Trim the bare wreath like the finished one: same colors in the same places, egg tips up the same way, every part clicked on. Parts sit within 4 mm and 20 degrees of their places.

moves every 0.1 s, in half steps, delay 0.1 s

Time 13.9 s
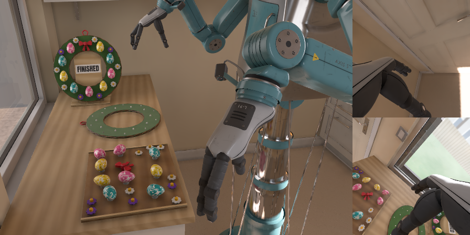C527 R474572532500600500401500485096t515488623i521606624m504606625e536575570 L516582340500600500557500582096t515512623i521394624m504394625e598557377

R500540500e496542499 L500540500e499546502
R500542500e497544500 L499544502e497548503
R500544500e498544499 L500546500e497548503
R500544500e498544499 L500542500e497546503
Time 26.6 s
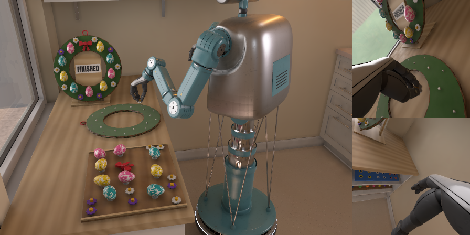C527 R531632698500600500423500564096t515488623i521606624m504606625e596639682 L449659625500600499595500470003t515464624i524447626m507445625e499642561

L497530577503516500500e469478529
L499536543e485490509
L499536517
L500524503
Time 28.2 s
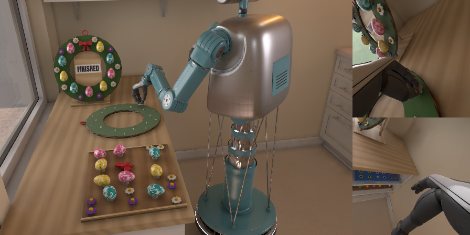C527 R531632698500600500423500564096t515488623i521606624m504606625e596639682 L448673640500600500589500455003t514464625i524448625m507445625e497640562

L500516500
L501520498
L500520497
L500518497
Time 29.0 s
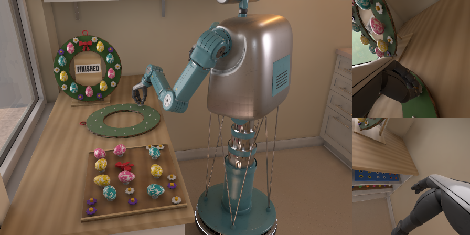C527 R531632698500600500423500564096t515488623i521606624m504606625e596639682 L448673640500600500589500455003t514464624i524448625m507445625e497641562

L501498498
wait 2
Lt500497499i500501499m500502499
L501502498t500501500i500501500m500501500
Li500499500m500499500
L500498500t500502500i500498500m500498500
L500486497t500502500i500497500m500498500
L501470493t500503500i500497500m500497500
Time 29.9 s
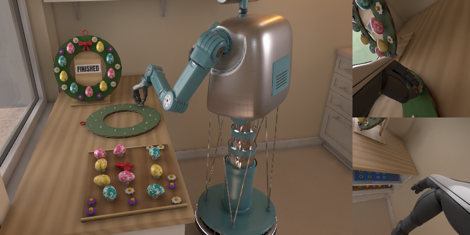C527 R531632698500600500423500564096t515488623i521606624m504606625e596639682 L448673640500600500589500455006t514465624i524445626m507442626e497640562

L505452475t500509501i499488500m500491500
L509446451t501514501i499485500m500486500
L515458415500498500500i500486500m500488500
L518476386t500507500
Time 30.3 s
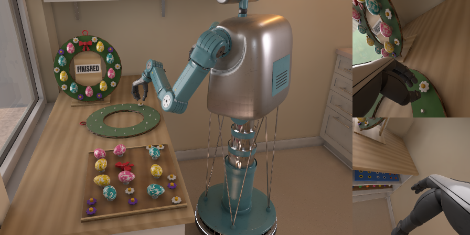C527 R531632698500600500423500564096t515488623i521606624m504606625e596639682 L450663633500600500589501455029t515476625i523432626m507431626e496641554

L522492368498496499500t500502500
L524498362498496499500e528492368
L525502361498496499500
L524500360
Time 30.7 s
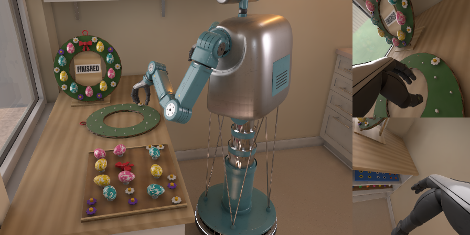C527 R531632698500600500423500564096t515488623i521606624m504606625e596639682 L455661606500600500590500457037t515480625i524427626m507427626e502640528

L524500360498496499500
L524500362500496500500
L524502362500496500500
L525502361498496499500
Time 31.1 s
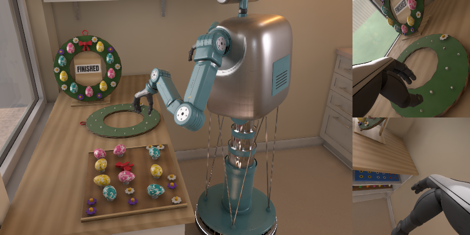C527 R531632698500600500423500564096t515488623i521606624m504606625e596639682 L460661577500600501591501459037t515479625i524427626m507427626e518628500

L524502360
L524500362498496499500
L523500364497496500500e625440467
L521502370497496500500e625474501
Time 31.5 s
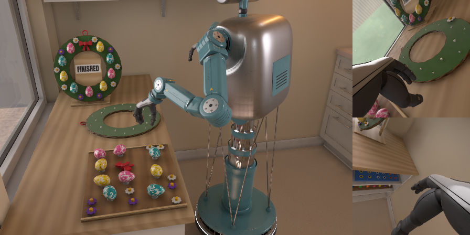C527 R531632698500600500423500564096t515488623i521606624m504606625e596639682 L465661549500600501592500461037t515479625i524427626m507427626e542613487

L518504396499496502500e599494518
L512508428e562500519
L506512461e529510518
L503514484e513516516
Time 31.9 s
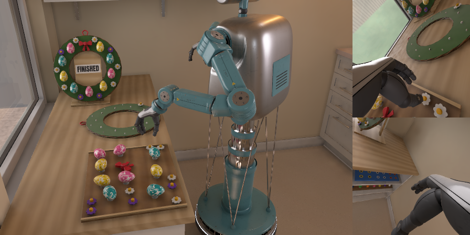C527 R531632698500600500423500564096t515488623i521606624m504606625e596639682 L469662530499600500593501463037t515479625i524427626m507427626e557612490

L501512498e504514511
hold
hold
hold
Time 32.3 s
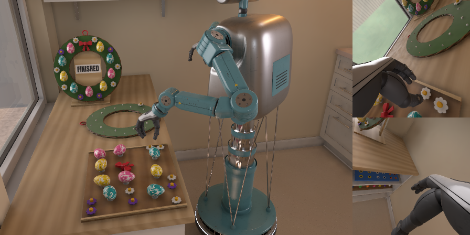C527 R531632698500600500423500564096t515488623i521606624m504606625e596639682 L469664529500600500593500463037t515479625i524427626m507427626e558614492

L501514498502500504500t500493500i500506500m500506500e513518519
L501530498504500508500e529534537
L503542500504498511500t500494500i500507500m500506500e533532539
L501544498504500511500t500495500i500507500m500506500e526520529
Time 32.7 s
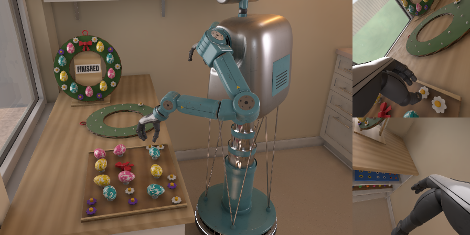C527 R531632698500600500423500564096t515488623i521606624m504606625e596639682 L469669529495600502593505463025t515473625i524433626m507433626e562619497

L501538498502500507500t500495500i500506500m500506500e515512517
L500526500t500495500i500507500m500506500
Lt500495500i500507500m500506500
L500504500t500495500i500507500m500506500
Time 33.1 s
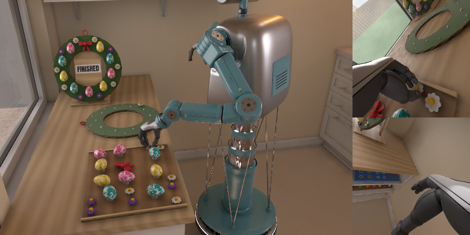C527 R531632698500600500423500564096t515488623i521606624m504606625e596639682 L469675529492600503593509463012t515468625i524441626m507440626e564621500

Lt500495500i500507500m500506500
Lt500500499i499502499m500506500
L500504500t500497499i499505498m500502499
L500508500t501492498i498507497m499502498
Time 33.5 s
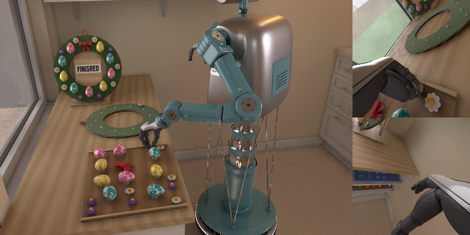C527 R531632698500600500423500564096t515488623i521606624m504606625e596639682 L469675529492600503593509463008t515468625i524443626m507447626e564621500

Lt501489497i498508497m499502498
Li498508498
hold
hold
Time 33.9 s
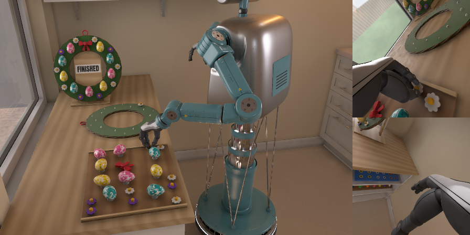C527 R531632698500600500423500564096t515488623i521606624m504606625e596639682 L469675529492600503593509463006t514467625i525443627m506447624e564621500

hold
L500504500
L499490502
L495472503
L479448519500504500500
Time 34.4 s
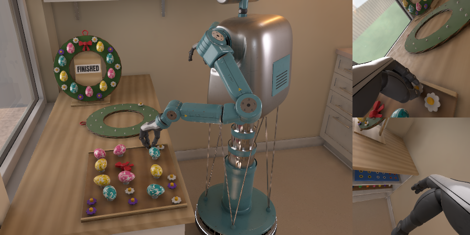C527 R531632698500600500423500564096t515488623i521606624m504606625e596639682 L469674529492600503593508463006t514466625i525443627m506447624e563620499

L459434541500508497500
L432438571498512496500
L409450593497514495500
L398470603497516495500
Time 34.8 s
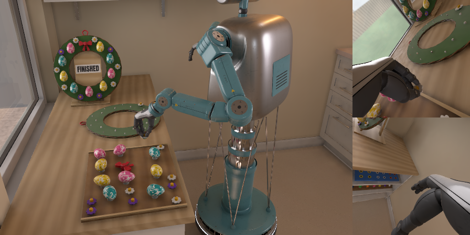C527 R531632698500600500423500564096t515488623i521606624m504606625e596639682 L458662539494600502590506457006t514466625i525443627m506448624e542625495

L398490600497518495500
L419512581498514496500
L443528557498510496500
L472536531
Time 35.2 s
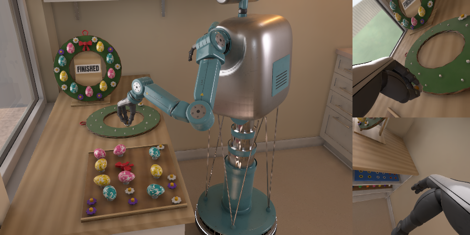C527 R531632698500600500423500564096t515488623i521606624m504606625e596639682 L440661558499600500585501448006t514466624i525443627m506448624e514627500

L489534514500502497500
L499522504
L500508500
hold
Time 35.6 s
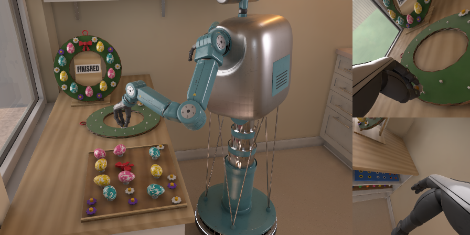C527 R531632698500600500423500564096t515488623i521606624m504606625e596639682 L437666560500600500585500447006t514466624i525443627m506448624e512628502

hold
hold
L500510500500488500500
L499520502500478500500
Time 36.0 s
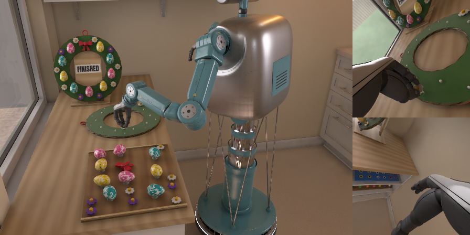C527 R531632698500600500423500564096t515488623i521606624m504606625e596639682 L437667560500600500586500449006t514466624i525443627m506448624e513629502

L499524502500478500500
L500522500499486502500
L500518500
L500514500
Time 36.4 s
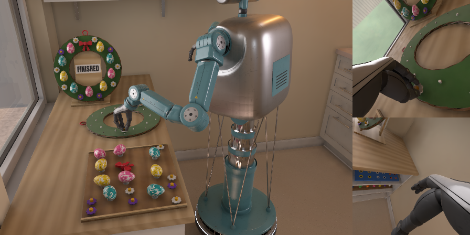C527 R531632698500600500423500564096t515488623i521606624m504606625e596639682 L437672560500600500591500459006t514466624i525443627m506448624e516632506

L500514500
L500516500
L500516500
L501518498
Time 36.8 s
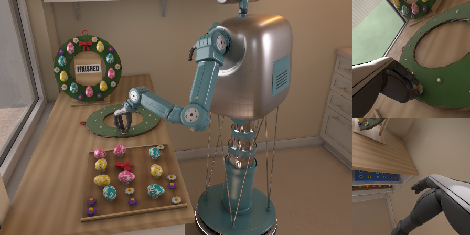C527 R531632698500600500423500564096t515488623i521606624m504606625e596639682 L437673560499600500591501459006t513467625i525443627m506448624e516633506

L501518498
L501516498500500497500
L501510498
L503502497
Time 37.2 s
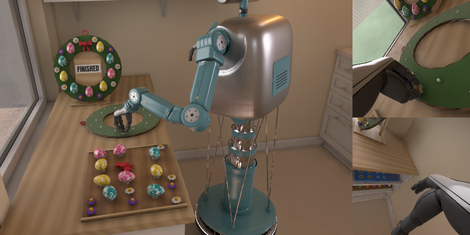C527 R531632698500600500423500564096t515488623i521606624m504606625e596639682 L437674561499600500591501459006t513467625i525444627m506448624e516633506

L504498498
L501496498
L500494500
hold
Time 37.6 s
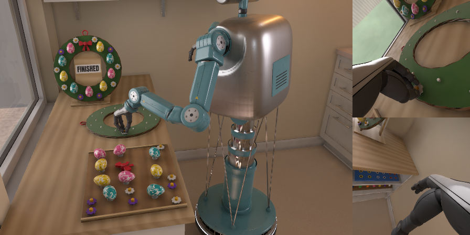C527 R531632698500600500423500564096t515488623i521606624m504606625e596639682 L437673560500600500591500459004t514465624i525443627m506448624e516633506

hold
L500500500t502492498m501500500
L500502500t502497499i499501499m501495501
Lt501507500i500491499m501486501
L500498500t501514500i501485499m500481501
